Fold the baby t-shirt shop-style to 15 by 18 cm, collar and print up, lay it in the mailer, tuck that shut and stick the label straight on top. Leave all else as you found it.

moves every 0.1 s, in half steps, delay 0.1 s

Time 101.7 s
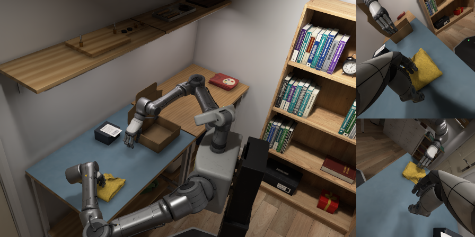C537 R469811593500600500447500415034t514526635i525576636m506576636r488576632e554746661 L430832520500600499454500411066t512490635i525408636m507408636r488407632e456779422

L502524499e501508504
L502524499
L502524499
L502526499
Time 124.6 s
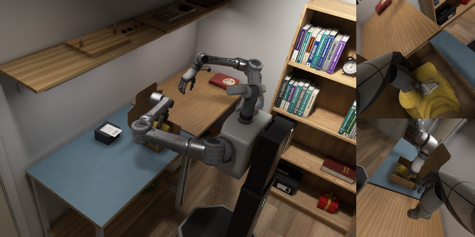C537 R544787708499600500425499434057t513514634i525588636m507588636r488588632e647736712 L505827655483595475447469421004t517459634i525440636m507438636r488446631e482765563

L507504504502500499500t502481493e504500507
L510508507506500495500t502481493
L510510509507500496500t502481493
L508512507507500496500t502481493
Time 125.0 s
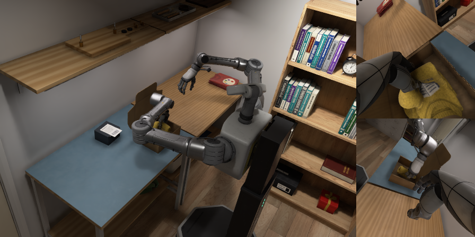C537 R544787708499600500425499434057t513514634i525588636m507588636r488588632e647736712 L506828657485596477447473420004t517459634i525440636m507438636r488446631e482766564

L507512506507500496500t502481493
L507512504507500496500t502481493
L505512504506500495500t502481493
L504512501506500495500t502481493
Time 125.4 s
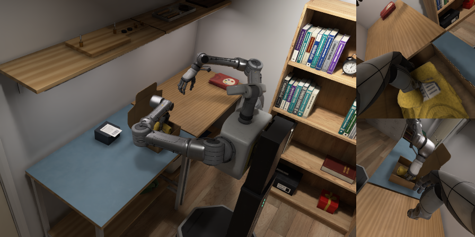C537 R544787708499600500425499434057t513514634i525588636m507588636r488588632e647736712 L507831659488598482446478419004t517459634i525440636m507438636r488446631e482769563

L504514501506500495500t502481493
L504514501505500497500t502481493
L502514501505500497500t502481493
L502512499505500497500t502481493
